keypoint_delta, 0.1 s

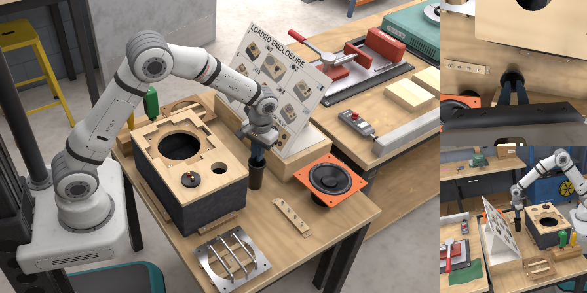R 139 1000 980, 0 100 0, -74 0 67, 12. Base. Camera 1143, 1 70 71, 100 -2 0

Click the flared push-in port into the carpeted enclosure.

R502507499 B500500500
